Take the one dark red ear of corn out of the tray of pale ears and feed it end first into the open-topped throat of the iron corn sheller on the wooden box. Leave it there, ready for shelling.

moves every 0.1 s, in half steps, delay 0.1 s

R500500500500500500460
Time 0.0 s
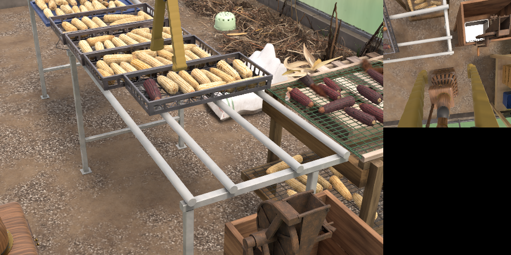C530 R481655613500600500545500411140

R498504511500500500460
R495508527500500500460
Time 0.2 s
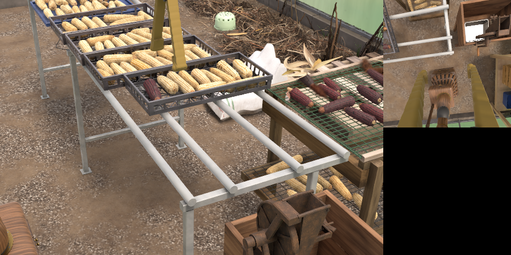C530 R481656614500600500545500411140

R491516549500498500500
R488526570499496502500
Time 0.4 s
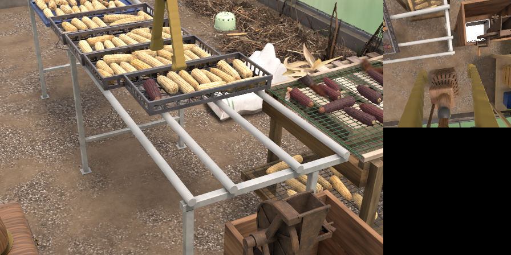C530 R480657619500600499545499411136

R485532587501492503460
R484534596501486503460
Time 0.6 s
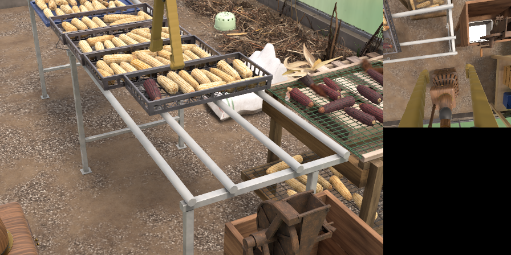C530 R478661628499600499548499412120

R482534599500482504460
R482534599500480504464
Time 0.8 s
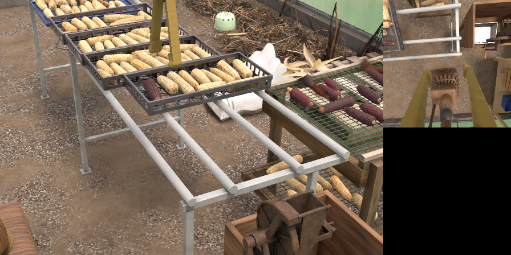C530 R476665639498600497553499416102

R482534599499476506500
R482534599499472506500
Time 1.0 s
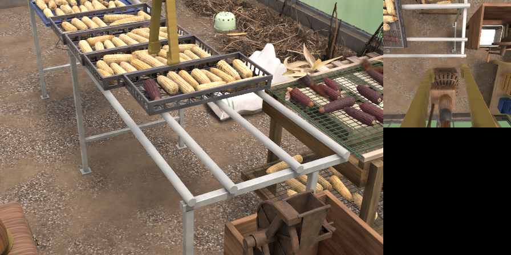C530 R474668650497600495561498421084

R482536599500472507500
R482536599499472506500
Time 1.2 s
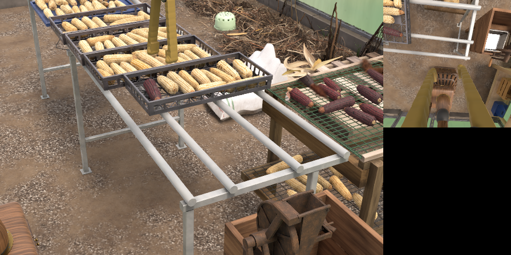C530 R473672661495600494569499428075

R484536600499472506500
R482534599499472506500
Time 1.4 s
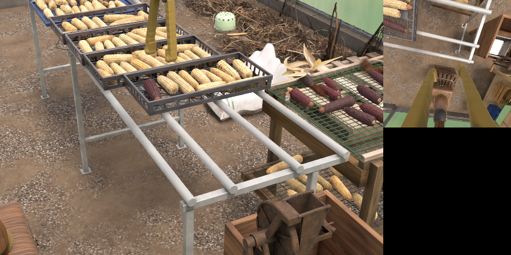C530 R471676672494599491576499435075

R482536599497472505500
R484536600497472505500
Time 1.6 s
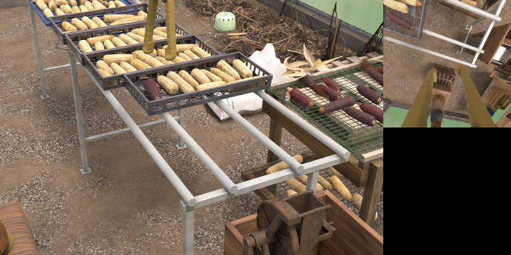C530 R469680682493599488583499444075

R484534600497472505500
R483534597495472504500
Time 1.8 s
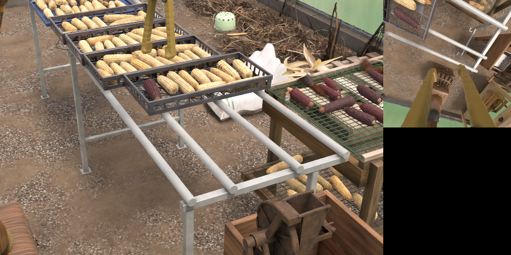C530 R467684694493599485588499453075

R483536597495472504500
R483536597496472502500
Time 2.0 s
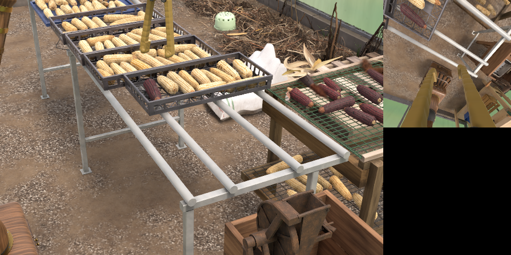C530 R465688704494598482593499463075

R483536597496472502500
R482534599496472502500
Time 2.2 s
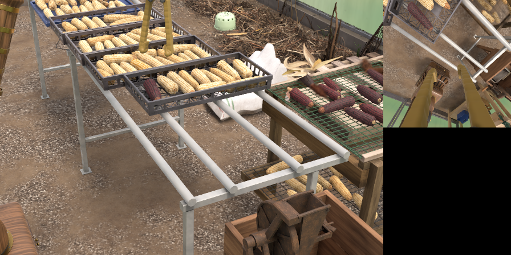C530 R463692715495598479596499474075

R484536600496472502500
R484536600495474501500
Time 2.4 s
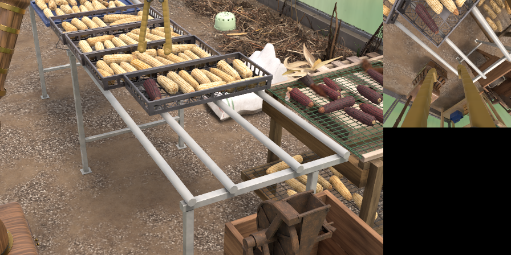C530 R462695723496597477598499481075

R485536598495474501500
R483536597495472501500
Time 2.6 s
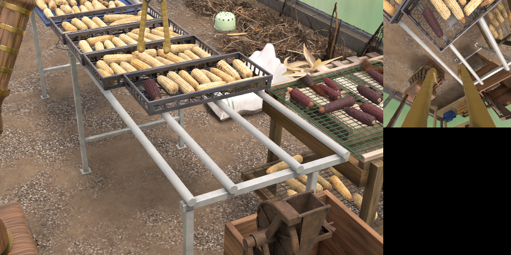C530 R460699734498597474600499491075

R483536597495472501500
R482536599496472500500
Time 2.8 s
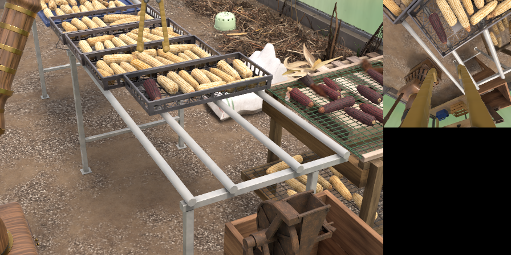C530 R458704748501596471600500505075

R483538597496474500500
R484540596496478500500
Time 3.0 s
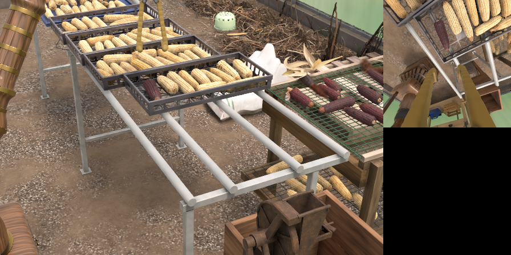C530 R456708759505595469599500515075

R484546596497482498500
R483548593498484499500
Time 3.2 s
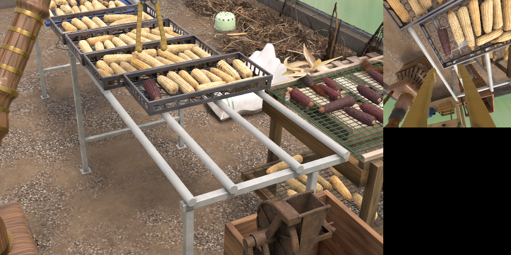C530 R455713769507594467598500522075

R484554588500490500500
R485562582500494500500
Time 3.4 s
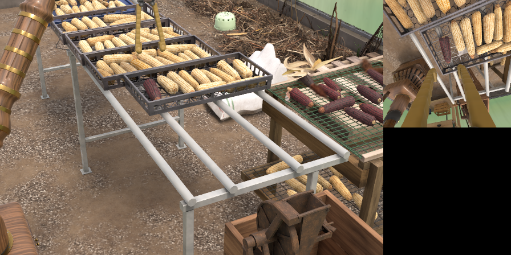C530 R453717777509594467597500526075

R488564565
R491560546
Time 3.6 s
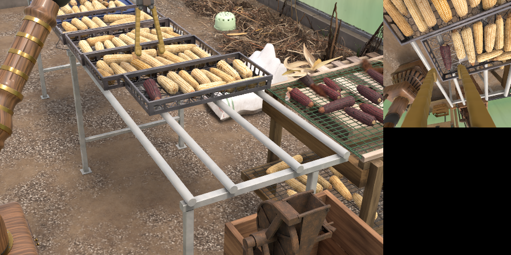C530 R452726787509594466596500528075

R493548526
R497532512
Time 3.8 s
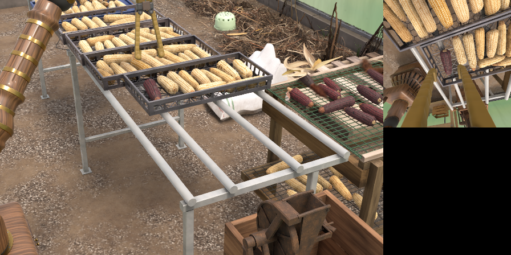C530 R451730790509594466596500528075

R501518503
R500508500
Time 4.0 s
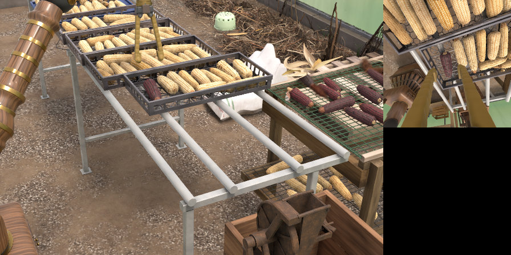C530 R451734791509594467596500527075

R500502500
hold
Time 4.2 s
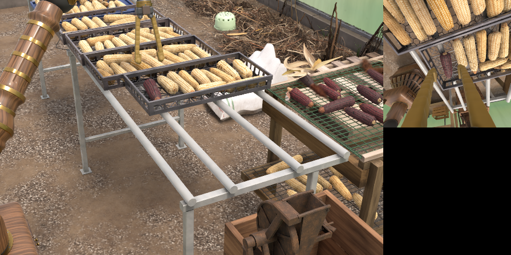C530 R451734791509594467596500527075

hold
R503508483500498500495
R509520466
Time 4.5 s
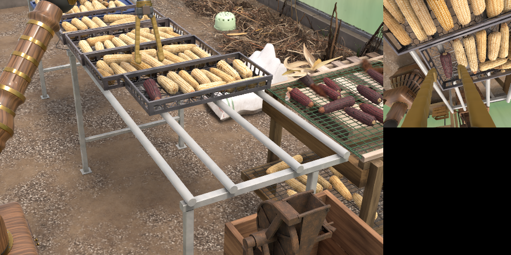C530 R451734790509594467596500528075

R514532446500496500500
R518540432500494500500
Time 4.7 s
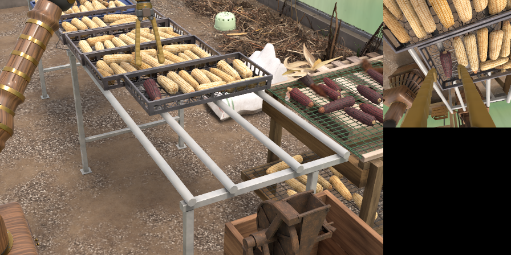C530 R452736787510594467596500528075

R518552432501494498500
R518562440500496500500
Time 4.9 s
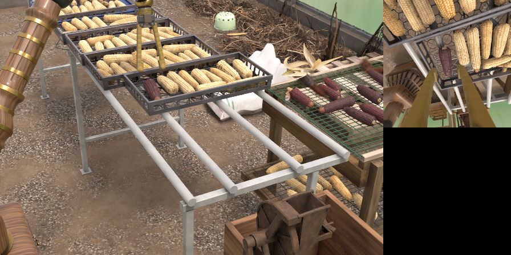C530 R454742778511594467595500531070

R511564462
R505562484
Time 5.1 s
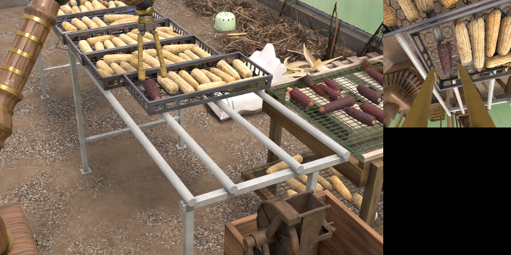C530 R456750772511594468595500532070

R498562499
R495558509500498500500
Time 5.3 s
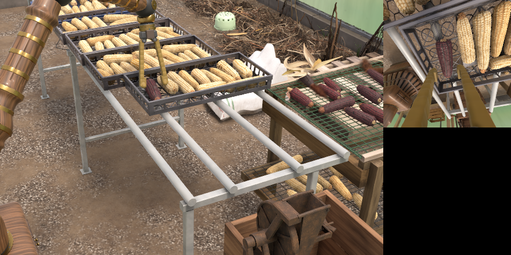C530 R456756771511594467595500532070

R486544527500494500500
R481528542501492498500
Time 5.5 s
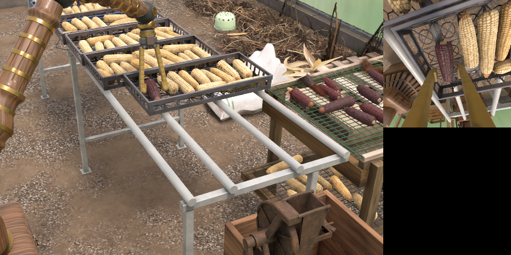C530 R455763773511594467594500533070

R478514552501492498500
R478502552502492501500
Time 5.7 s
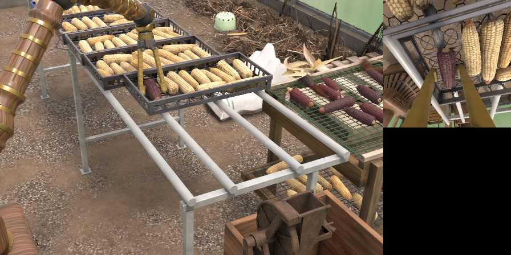C530 R453765778513594468593500536070

R480498544502492501500
R484500535500494500500
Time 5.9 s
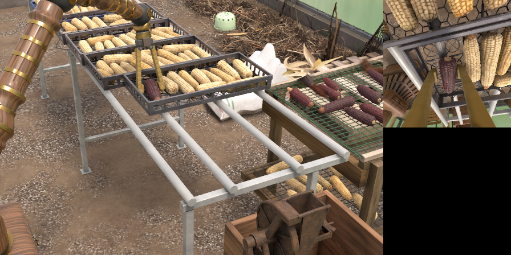C530 R451765784513594468592500539070

R488500528500496500500
R491498523502496501500
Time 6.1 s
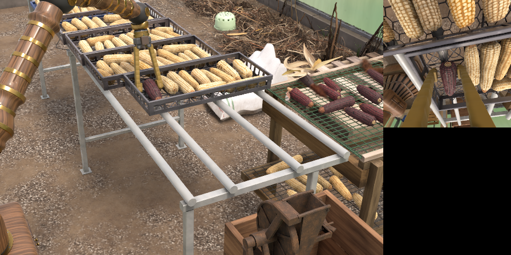C530 R449765786514594468591500540070

R494500510
R498500503
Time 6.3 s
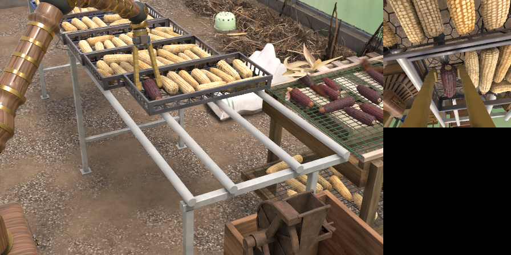C530 R448765789514594469591500542070

hold
R500498500500500500460
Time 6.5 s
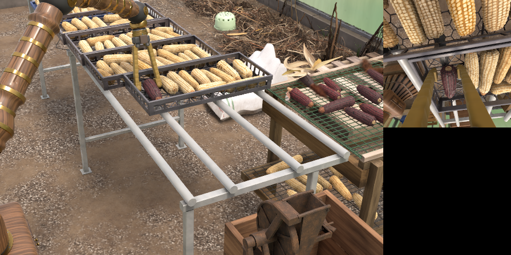C530 R448765789514594469591500542070

R500500500500500500460
R500500500500500500460
hold
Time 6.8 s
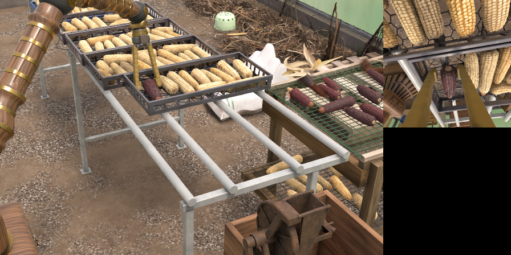C530 R448765789514594469591500542068

R500498500501500498460
R498498499501500498460
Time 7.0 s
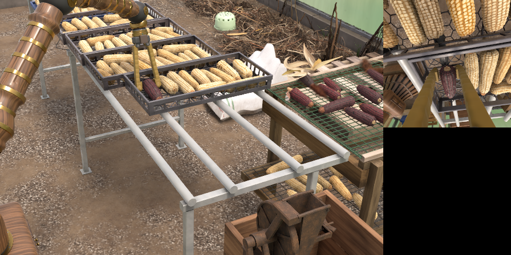C530 R448765789514594469591500542056

R498498499500500500490
R500500500500500500490
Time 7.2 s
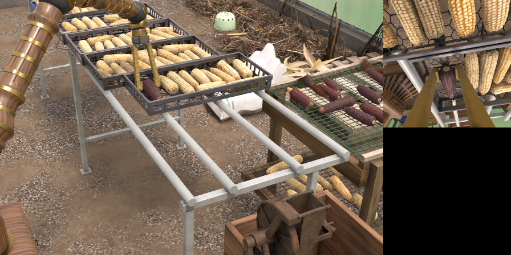C530 R448765789515594469591500542055

R500500500500500500490
hold
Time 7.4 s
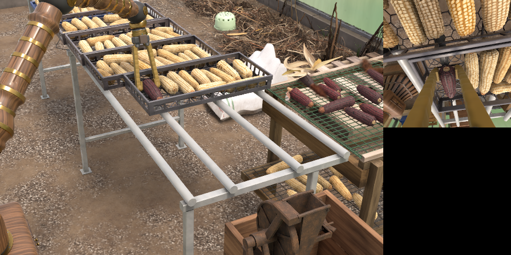C530 R448765789515594469591500542055

hold
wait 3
R502480501
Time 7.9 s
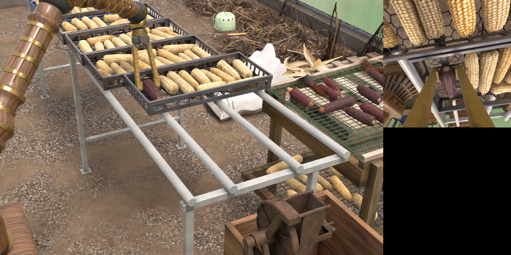C530 R448765789515594469591500542055

R502458501
R503428502
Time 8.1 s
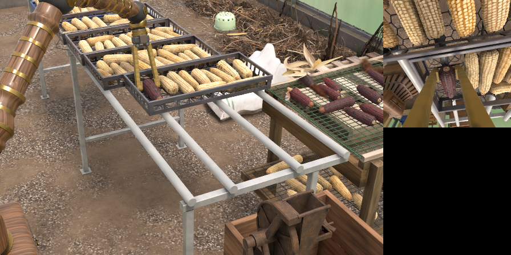C530 R448763789514594470591500542055

R503406502
R507394497
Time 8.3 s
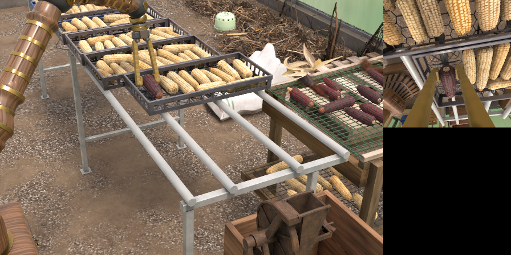C530 R448757790514594470591500542055

R510394487
R521400469500502500500
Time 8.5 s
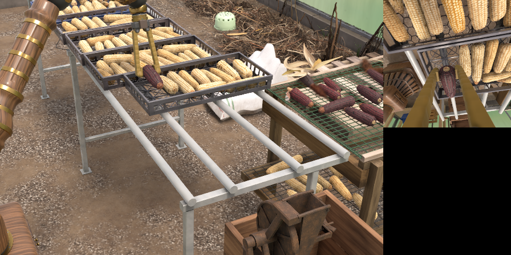C530 R449746789514594470591500542055

R532412447502504501500
R542434427502506504500
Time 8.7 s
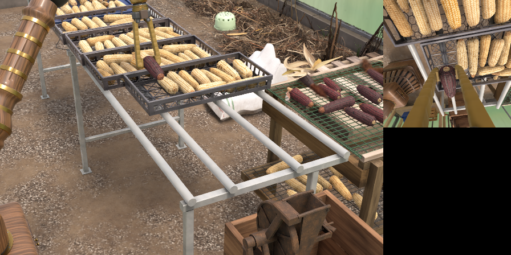C530 R452732785514595471591499541055

R546452416504506505500
R550466406507508504500
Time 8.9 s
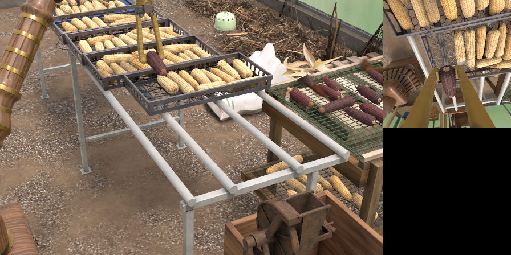C530 R455727779512595472592500540055

R551470405510508503500
R551472405509510505500
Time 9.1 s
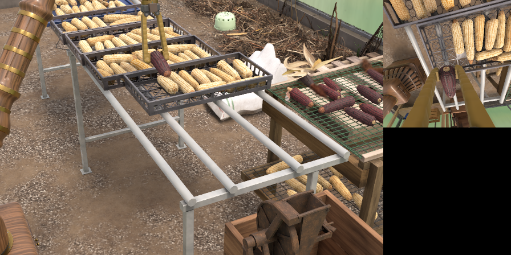C530 R462723766509597476593501536055

R550472406510512506500
R550474406513514506500
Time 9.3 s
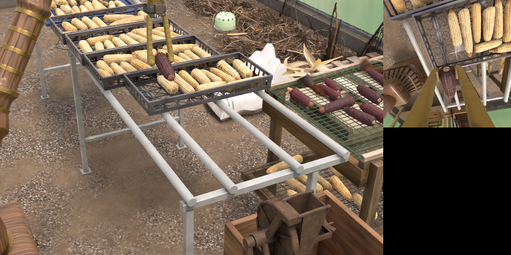C530 R466721758507597479594501534055

R551474405514514504500
R551472405514514504500
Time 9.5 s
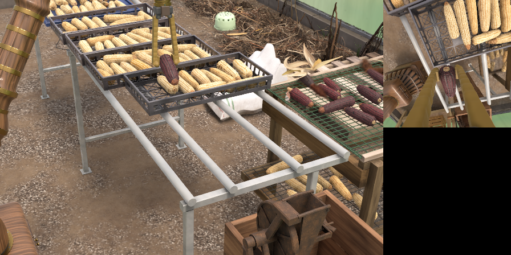C530 R473718745502599486596502528055

R550472406515516507500
R550472406516516505500
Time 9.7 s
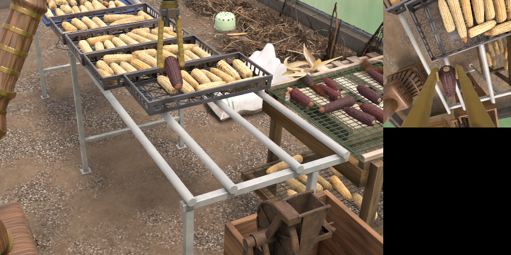C530 R479715735500600492597502522055

R550474406514514504500
R550472406514514504500
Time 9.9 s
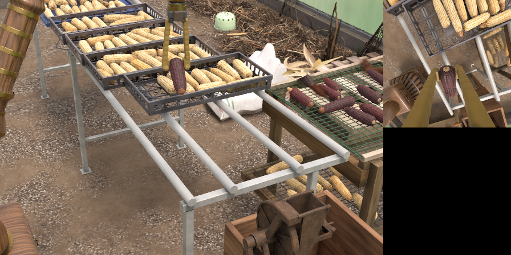C530 R484712724497600499599503517055

R553474406515514502500
R553472406515514502500
